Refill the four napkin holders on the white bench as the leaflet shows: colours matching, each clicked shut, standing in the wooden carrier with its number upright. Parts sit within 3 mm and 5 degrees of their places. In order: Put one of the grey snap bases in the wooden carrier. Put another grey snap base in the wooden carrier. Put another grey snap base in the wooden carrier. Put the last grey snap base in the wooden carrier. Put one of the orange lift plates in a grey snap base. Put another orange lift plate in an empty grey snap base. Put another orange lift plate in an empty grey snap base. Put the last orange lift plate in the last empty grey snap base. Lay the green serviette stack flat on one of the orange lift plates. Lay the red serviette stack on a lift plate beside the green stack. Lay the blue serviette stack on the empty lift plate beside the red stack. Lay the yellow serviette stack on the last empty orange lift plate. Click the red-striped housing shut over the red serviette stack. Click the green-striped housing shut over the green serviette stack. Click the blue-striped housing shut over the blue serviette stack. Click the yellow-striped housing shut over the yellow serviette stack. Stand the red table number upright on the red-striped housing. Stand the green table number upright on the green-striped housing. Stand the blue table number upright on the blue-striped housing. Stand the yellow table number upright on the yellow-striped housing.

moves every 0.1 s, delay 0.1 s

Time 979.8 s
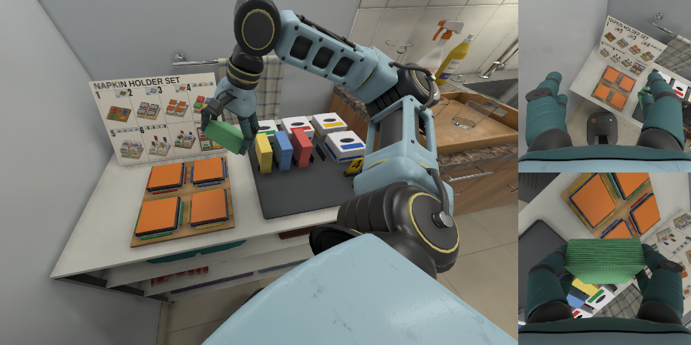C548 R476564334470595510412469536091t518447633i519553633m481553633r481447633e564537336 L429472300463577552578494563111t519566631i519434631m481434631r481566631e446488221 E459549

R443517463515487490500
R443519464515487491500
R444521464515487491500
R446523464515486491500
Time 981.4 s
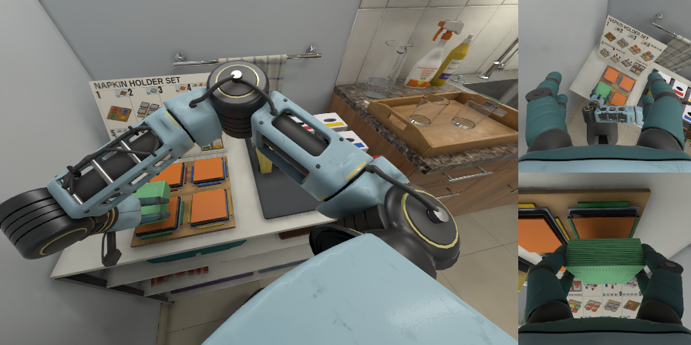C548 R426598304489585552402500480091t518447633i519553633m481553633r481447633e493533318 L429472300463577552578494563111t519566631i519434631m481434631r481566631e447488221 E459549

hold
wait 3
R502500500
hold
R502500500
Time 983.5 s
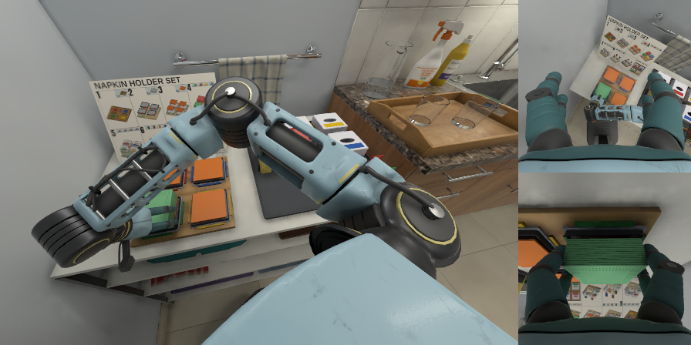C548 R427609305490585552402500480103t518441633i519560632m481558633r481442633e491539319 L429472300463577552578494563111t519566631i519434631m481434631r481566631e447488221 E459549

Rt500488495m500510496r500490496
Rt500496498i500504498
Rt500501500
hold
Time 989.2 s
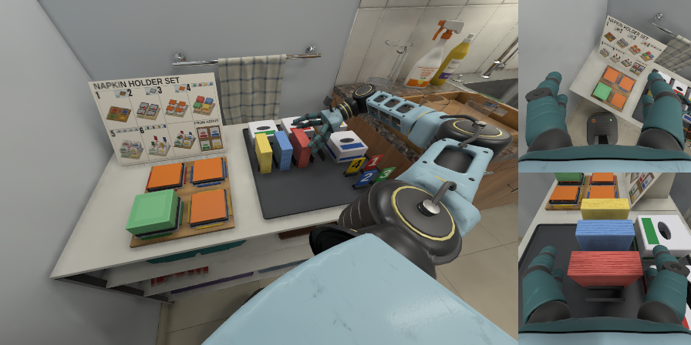C549 R541596379417553483480500598112t518428628i519572628m481572628r481428628e596554313 L429472300463577552578494563111t519566631i519434631m481434631r481566631e446488221 E459549

R500515498
R499508499
hold
hold
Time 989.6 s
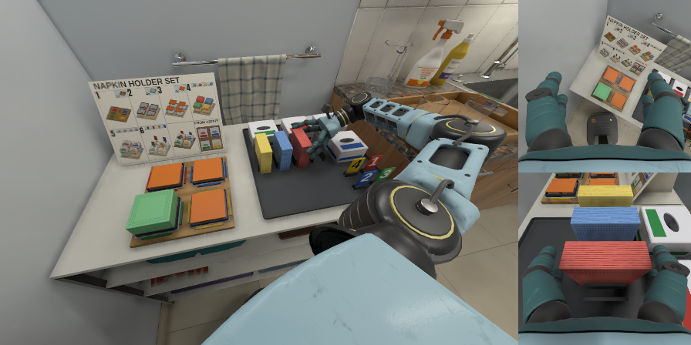C548 R541602379417553483480500598112t518428628i519572628m481572628r481428628e595554314 L429472300463577552578494563111t519566631i519434631m481434631r481566631e446488221 E459549

hold
R501500498t500507503i500494503m500493503r500506503
Rt500513503i500488503m500487503r500512503
Rt500513503i500488503r500512503
Rt500504501i500502500m500493501
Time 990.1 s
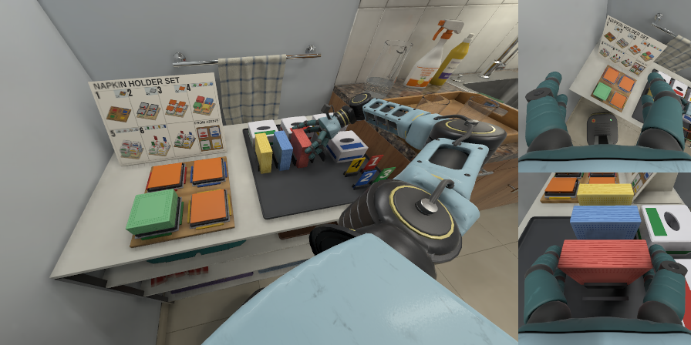C548 R541602379417554483480500598112t518437630i519565630m481563631r481437631e596554314 L429472300463577552578494563111t519566631i519434631m481434631r481566631e446488221 E459549

Rt500499500m500500501r500506500
Rt500505502i500490503m500493502r500505502
Rt500514503i500478505m500482504r500515504
R499498499t500520503i500468505m500470504r500525504
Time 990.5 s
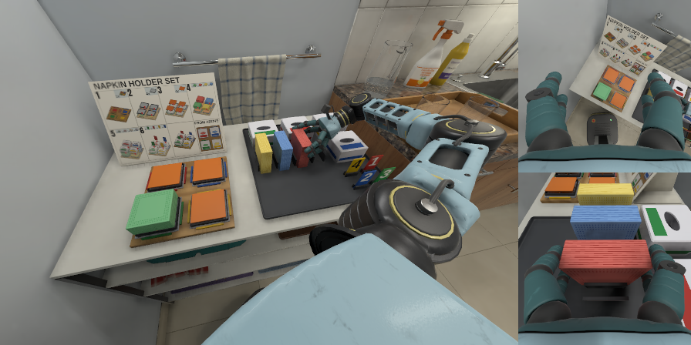C548 R541602379417554483480500598109t518439631i519564631m481561631r481441631e596554314 L429472300463577552578494563111t519566631i519434631m481434631r481566631e446488221 E459549

R499490499t500521503i500470504m500469503r500529503
R499478499i500473503e501503498
R500459498r500526502
R498445498501499500500
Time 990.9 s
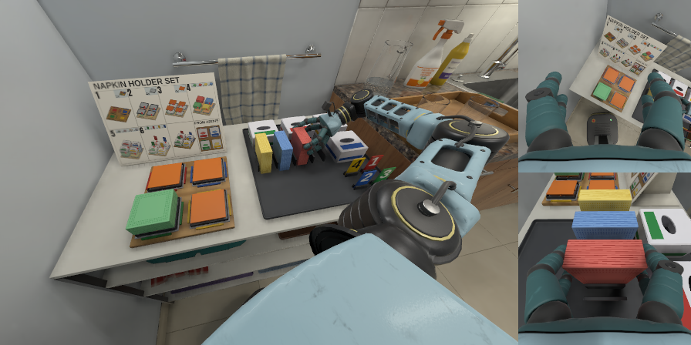C549 R541596379417554483480500598093t518446633i519555633m481554633r481447633e596555312 L429472300463577552578494563111t519566631i519434631m481434631r481566631e446487220 E459549

R492436496505496497500
R484435494508492495500
R472442491512489492500
R463452488514488491500
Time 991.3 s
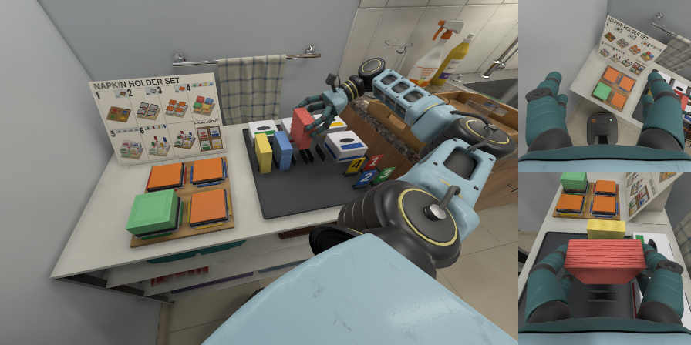C548 R537574378422560482472493596091t518447633i519554633m481553633r481448633e596553313 L429472300463577552578494563111t519566631i519434631m481434631r481566631e446487221 E459549

R455463485516487490500
R452472484516486490500
R449480483516486490500
R448487483516486490500
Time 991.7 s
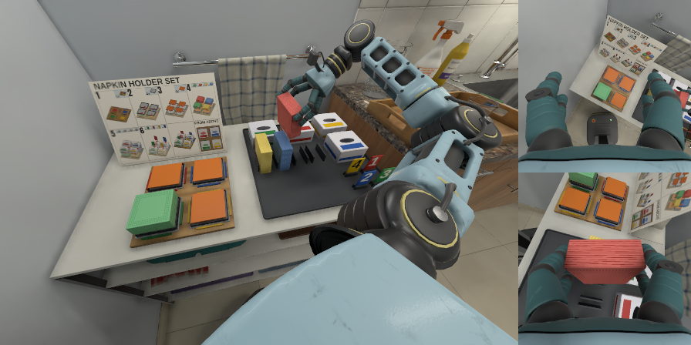C548 R521564373434573483456480587091t518447633i519554633m481553633r481448633e591550319 L429472300463577552578494563111t519566631i519434631m481434631r481566631e446487221 E459549

R447492482517486490500
R446496481516486490500
R446499481516486490500
R445501481516486490500
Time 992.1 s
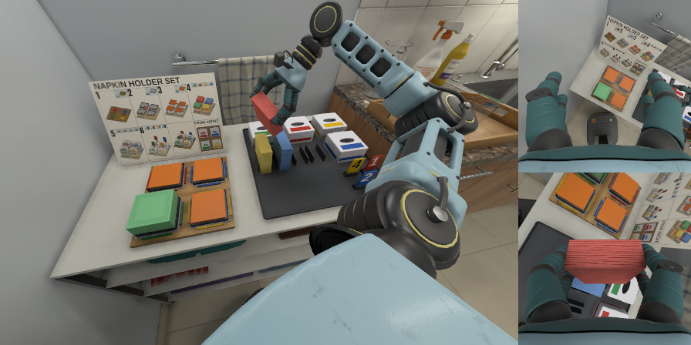C549 R505563368445583487441472575091t518447633i519554633m481553633r481448633e586548324 L429472300463577552578494563111t519566631i519434631m481434631r481566631e446487220 E459549

R445503481517486490500e466485521
R444505481517486490500e463483520
R444508481517486490500
R444509481516486490500
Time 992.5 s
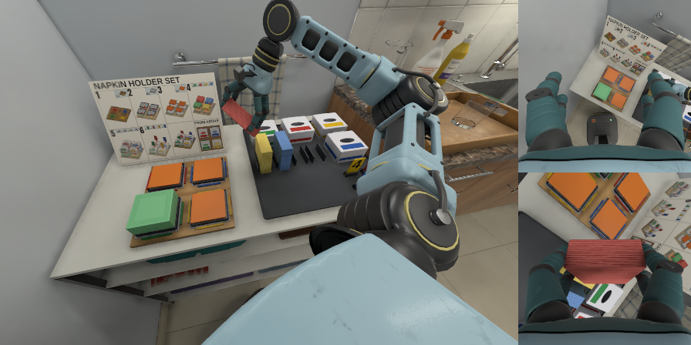C549 R483565362459591497423468555091t518447633i519554633m481553633r481448633e571541334 L429472300463577552578494563111t519566631i519434631m481434631r481566631e446488221 E459549

R444512481516486490500
R445514481516487490500
R445515481517487490500e445487509
R445516481517487490500e443487505
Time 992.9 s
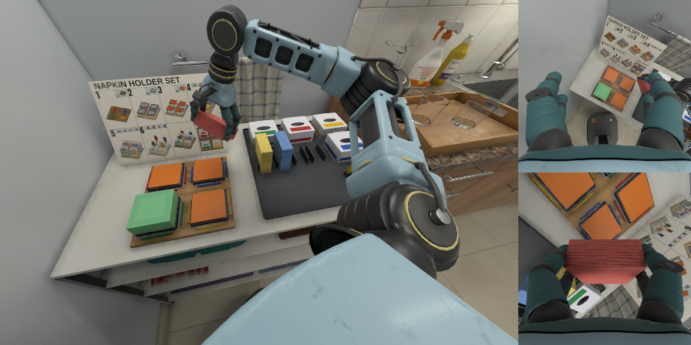C549 R466569357470595508413469538091t518447633i519554633m481553633r481448633e557538338 L429472300463577552578494563111t519566631i519434631m481434631r481566631e447487221 E459549

R445517481517486491500e441488501
R446519481517486490500e440490496
R447522481517486490500e439493492
R448523482517486490500i500481502m500476501r500523501
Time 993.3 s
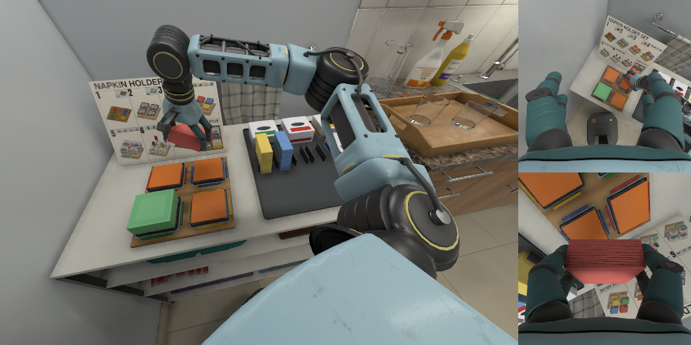C548 R445577350481595524404477514091t518447633i519554633m481553633r481448633e532533338 L429472300463577552578494563111t519566631i519434631m481434631r481566631e447487221 E459549

R449525482517486490500
R451527483517486490500
R455530484517486490500
R459531485516487491500
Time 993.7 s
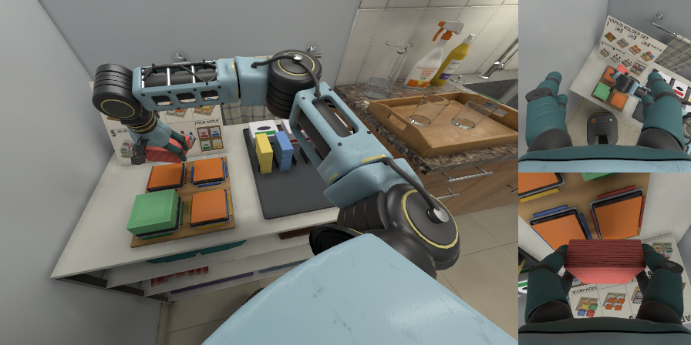C548 R428586345488591540401489494091t518447633i519554633m481553633r481448633e511534332 L429472300463577552578494563111t519566631i519434631m481434631r481566631e447487220 E459549

R469531488514489492500
R480528492511491494500e472510483
R491522496507494496500
R497515499
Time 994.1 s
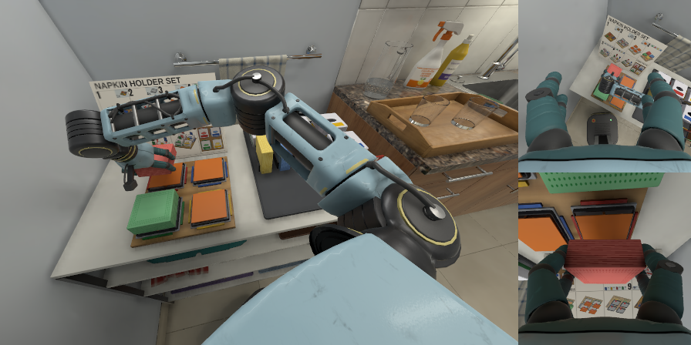C548 R419596342490586551402500482091t518447633i519554633m481553633r481448633e499538326 L429472300463577552578494563111t519566631i519434631m481434631r481566631e447487220 E459549

R500508501
R501504501
R501501500501500501500
hold
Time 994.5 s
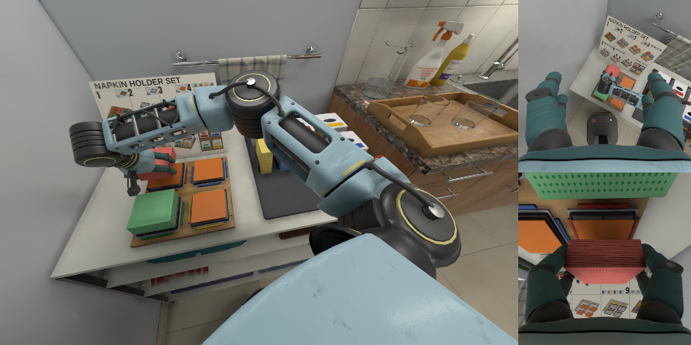C548 R419599342490585552402500481091t518447633i519554633m481553633r481448633e499539325 L429472300463577552578494563111t519566631i519434631m481434631r481566631e447487220 E459549

hold
R501499499500500500500
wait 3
R502500500
hold
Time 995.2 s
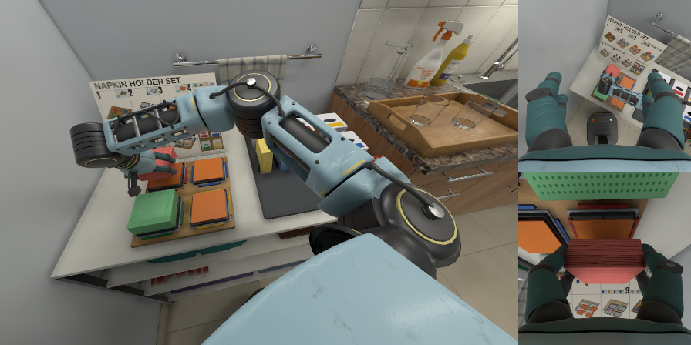C548 R419599342490585552402500481091t518447633i519554633m481553633r481448633e499539326 L429472300463577552578494563111t519566631i519434631m481434631r481566631e447487220 E459549

hold
hold
hold
R501510500
R501520500
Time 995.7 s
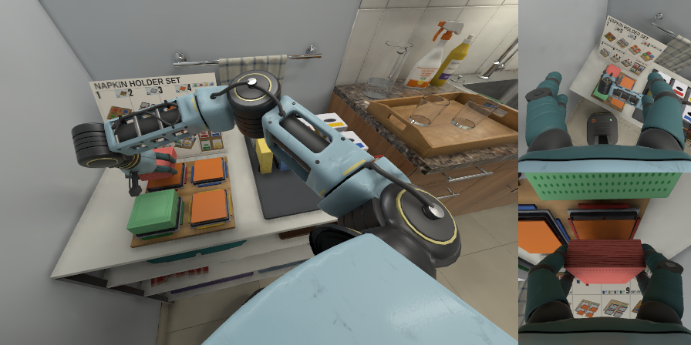C548 R419599342490585552402500481091t518447633i519554633m481553633r481448633e499539326 L429472300463577552578494563111t519566631i519434631m481434631r481566631e447487220 E459549

R501527500
R501525500t500510501i500487502m500482501r500517501
R501518500t500503501i500496501m500494501r500506501
R501510499t500499500i500501500m500501500r500499500
